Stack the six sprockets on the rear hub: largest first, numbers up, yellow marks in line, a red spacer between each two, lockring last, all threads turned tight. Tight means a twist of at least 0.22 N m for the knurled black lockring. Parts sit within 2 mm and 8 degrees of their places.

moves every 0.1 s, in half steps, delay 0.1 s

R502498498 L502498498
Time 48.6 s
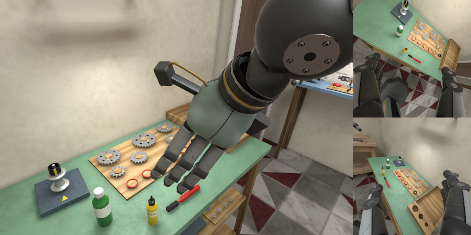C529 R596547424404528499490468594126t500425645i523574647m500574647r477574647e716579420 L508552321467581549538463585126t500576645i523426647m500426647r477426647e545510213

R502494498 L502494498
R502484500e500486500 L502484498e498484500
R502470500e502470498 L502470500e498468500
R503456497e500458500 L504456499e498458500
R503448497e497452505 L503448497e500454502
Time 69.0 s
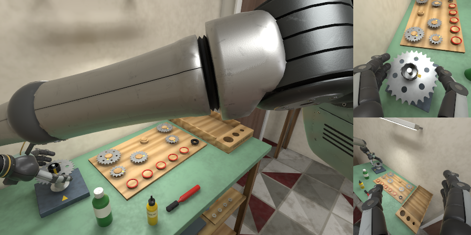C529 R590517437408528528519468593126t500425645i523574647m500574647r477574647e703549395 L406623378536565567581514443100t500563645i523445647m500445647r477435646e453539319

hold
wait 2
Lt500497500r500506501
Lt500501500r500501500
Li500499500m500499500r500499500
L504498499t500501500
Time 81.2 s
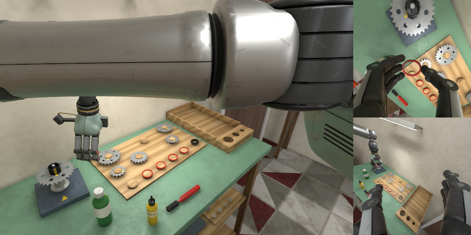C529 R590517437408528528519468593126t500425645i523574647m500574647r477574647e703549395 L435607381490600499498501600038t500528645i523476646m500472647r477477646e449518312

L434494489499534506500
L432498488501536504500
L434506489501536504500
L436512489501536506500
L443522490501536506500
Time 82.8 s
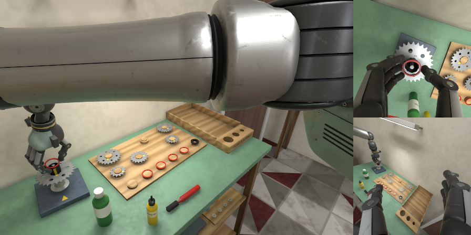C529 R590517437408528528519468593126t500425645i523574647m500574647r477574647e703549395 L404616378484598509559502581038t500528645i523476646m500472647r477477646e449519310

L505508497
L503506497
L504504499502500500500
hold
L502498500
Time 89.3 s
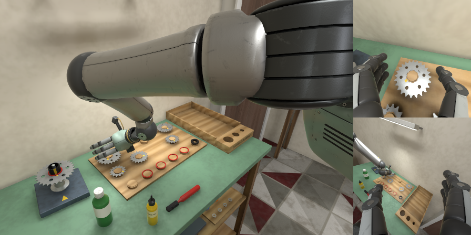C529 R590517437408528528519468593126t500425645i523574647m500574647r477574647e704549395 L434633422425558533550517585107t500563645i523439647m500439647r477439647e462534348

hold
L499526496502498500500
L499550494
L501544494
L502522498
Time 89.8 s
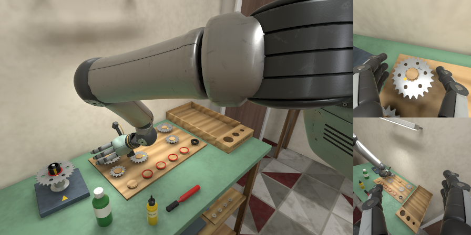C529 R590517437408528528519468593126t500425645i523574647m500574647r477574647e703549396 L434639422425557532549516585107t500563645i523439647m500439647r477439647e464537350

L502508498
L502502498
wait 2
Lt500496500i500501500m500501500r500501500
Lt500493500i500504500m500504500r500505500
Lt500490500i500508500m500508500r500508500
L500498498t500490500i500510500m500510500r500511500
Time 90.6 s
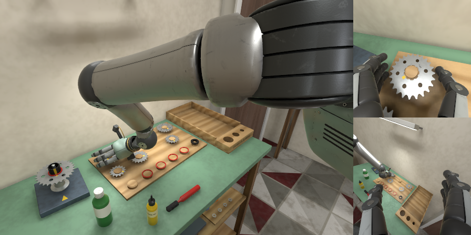C529 R590517437408528528519468593126t500425645i523574647m500574647r477574647e703549396 L434643422425558533549516585103t500560645i523440647m500440647r477440647e465539351

Lt500498500i500511500m500511500r500505500
Lt500504500i500499500m500499500r500501500
Lt500500501i500498500m500498500r500503501
Lt500495501i500498500m500498500r500504501
Lt500494501
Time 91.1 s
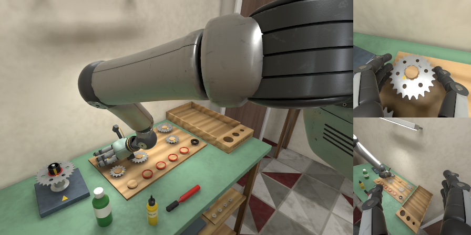C529 R590517437408528528519468593126t500425645i523574647m500574647r477574647e703549396 L434643422425558533549516585094t500559645i523448647m500448647r477444646e465539351

Lt500492500i500504500m500504500r500507500
Li500504500
Lr500508500
Lt500494500i500503500m500503500r500509500
Lt500495500i500501500m500502500r500507500
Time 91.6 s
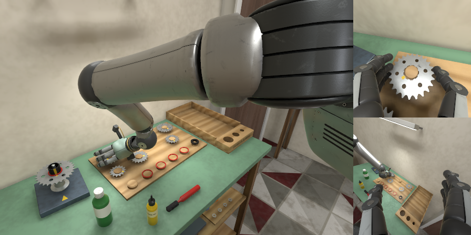C529 R590517437408528528519468593126t500425645i523574647m500574647r477574647e703549396 L434643422425558533549516585088t500556645i523451647m500451647r477444646e465539351

Lt500498500m500499500r500502500
Lt500501500i500498500r500499500
Lm500497500
Lt500501500i500497500r500499500
Lt500501500i500497500m500497500
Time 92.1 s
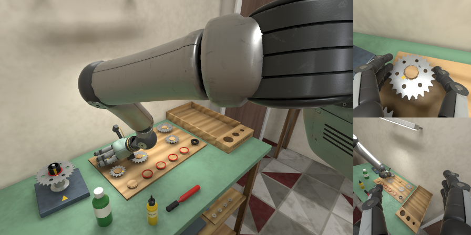C529 R590517437408528528519468593126t500425645i523574647m500574647r477574647e703549396 L434643422425558533549516585090t500557645i523451647m500450647r477442646e465539351

Lt500503500i500496500m500496500r500497500
Lt500507500i500491500m500491500r500493501
Li500490500m500491500r500494501
Lt500504500r500498501
Lt500501500r500502500
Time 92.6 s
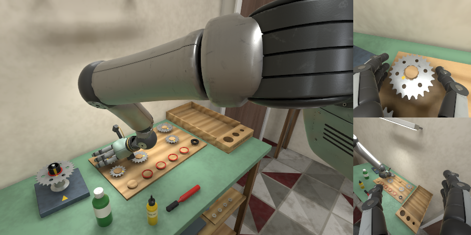C529 R590517437408528528519468593126t500425645i523574647m500574647r477574647e703549396 L434643422425557533549516585103t500562645i523442647m500442647r477436647e465539351

hold
Lr500502500
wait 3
Lt500496500i500502500m500502500r500503500
Lt500493500i500506500m500506500r500507500
Lt500490500i500509500m500509500r500510500
Lt500490500i500511500m500511500r500511500
Lt500496500i500511499m500511499r500499500
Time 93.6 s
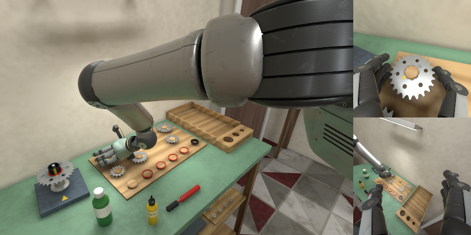C529 R590517437408528528519468593126t500425645i523574647m500574647r477574647e703549396 L434643422425558533549516585094t500557645i523445647m500446647r477444647e465539351

Lt500503501i500498500m500498500r500501501
Lt500500501i500497500m500497500r500504501
Lt500497501i500497501r500507501
Lr500505500
Lt500492500i500504500m500504500r500507500
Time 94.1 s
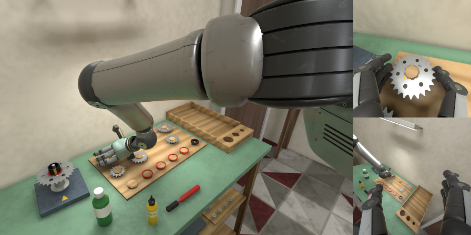C529 R590517437408528528519468593126t500425645i523574647m500574647r477574647e703549396 L434643422425558533549516585092t500558646i523448647m500448647r477445647e465539351

hold
Lr500507500
Lt500493500i500502500m500503500r500509500
Lt500497500i500501500m500501500r500505500
Lt500501500i500499500m500499500r500500501
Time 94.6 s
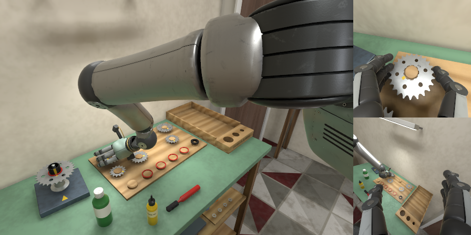C529 R590517437408528528519468593126t500425645i523574647m500574647r477574647e703549396 L434643422425558533549516585086t500556645i523452647m500453647r477445646e465539351

Li500498500m500497500r500499500
Lt500501500
Lt500501500i500497500m500497500r500499500
Lt500502500m500497500
Lt500506500i500494500m500494500r500495500
Lt500507500i500490500m500490500r500494500
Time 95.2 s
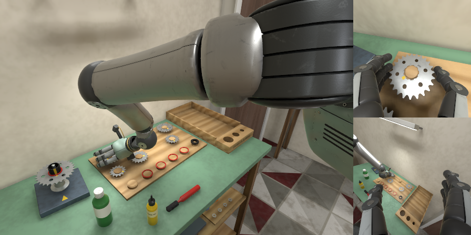C529 R590517437408528528519468593126t500425645i523574647m500574647r477574647e703549396 L434643422425557533549516585092t500558645i523449647m500449647r477442646e465539351

Lt500504500m500491500r500496500
Lr500499500
Lr500501500
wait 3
Lt500498499m500500499r500502500
Lt500494499i500504499m500504499r500506500
Lt500491500i500507500m500507500r500509500
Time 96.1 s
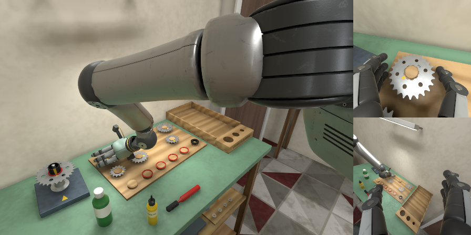C529 R590517437408528528519468593126t500425645i523574647m500574647r477574647e703549396 L434643422425558533549516585106t500563645i523439647m500439647r477438646e465539351

Lt500489500i500510499m500510500r500511500
Li500511500m500511500r500501500
Lt500504500i500499500m500499500r500501500
Lt500501501i500498500m500498500r500505501
Lt500498501i500498500m500499500r500508501
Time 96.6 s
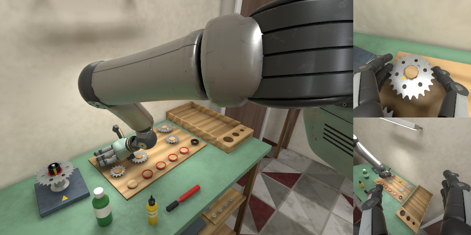C529 R590517437408528528519468593126t500425645i523574647m500574647r477574647e703549396 L434643422425558533549516585088t500556645i523450647m500450647r477442646e465539351

Lt500495501r500506501
Lt500491500i500505500m500505500r500507500
Lr500507500
Lr500508500
Li500502500m500502500r500510500
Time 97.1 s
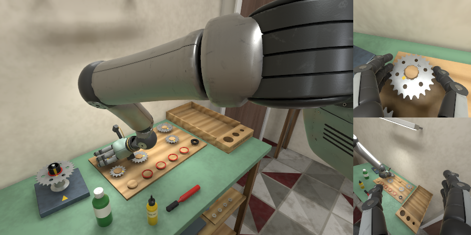C529 R590517437408528528519468593126t500425645i523574647m500574647r477574647e703549396 L434643422425558533549516585087t500556645i523451647m500451647r477444646e465539351

hold
L502494498r500510501
L502488498t500492501i500503500m500503500r500509501
L500482498t500492500i500504500m500504500r500505500
L502478498t500493500i500504500m500504500r500504500
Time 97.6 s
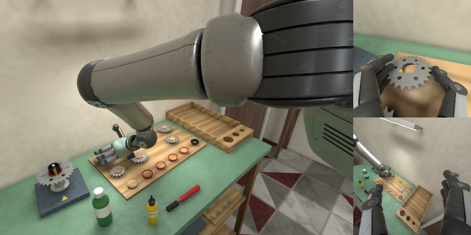C529 R590517437408528528519469593126t500425645i523574647m500574647r477574647e704549395 L434642422425557533549516585082t500552645i523453647m500453647r477453647e465539351

L502478498t500494500i500504500m500504500r500504500
L500480498t500495500i500504500m500504500r500504500
L500486500t500502500i500499500m500499500r500499500
L502492500t500501500i500499500r500498500
L502496498i500498500m500498500
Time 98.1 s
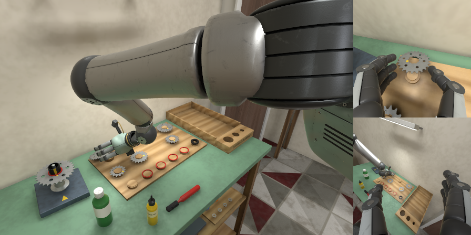C529 R590517437408528528519468593126t500425645i523574647m500574647r477574647e703549396 L434637422425557533550516585069t500545645i523458647m500458647r477458647e463536349

hold
Lt500502500i500497500m500497500r500497500
Lt500506500i500493500m500494500r500494500
L502498500t500509500i500490500m500491500r500491500
Lt500511500i500489500m500489500r500489500
Lt500512500i500489500m500488500r500488500
